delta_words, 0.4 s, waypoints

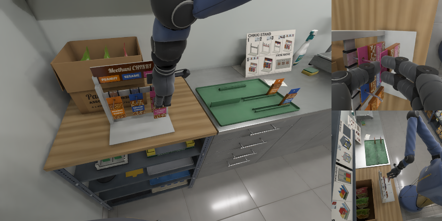R -25 348 423, -12 92 38, 20 39 -90, 0, tips 0 -21 178, 15 -1 171, -15 0 171. Base. Camera 553, 0 70 72, 100 0 0

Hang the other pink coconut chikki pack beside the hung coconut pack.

R left 4 down 4 away 14 tipaway 0 open 1t500505498i500496498m500497499 B500500500
